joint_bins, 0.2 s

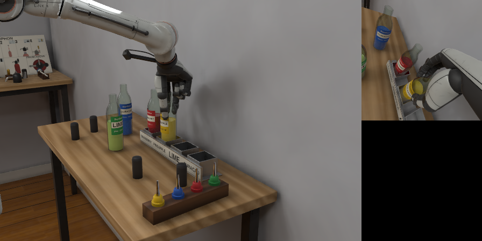R joints 14 30 80 21 64 -93, 737 -43 150, 0 0 -100, 73 68 0, 46, tips 22 34 176, 34 101 178, 9 102 177, -15 60 79, -31 60 72. Torso joints 519. Base. Camera 91 -1099 507, 53 80 -30, 83 -55 -1

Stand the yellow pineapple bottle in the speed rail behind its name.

128 129 130 130 125 127 59 128 128 128 128 128 128 128 128 128 128 128 128 128 128 128 128 128 128 128
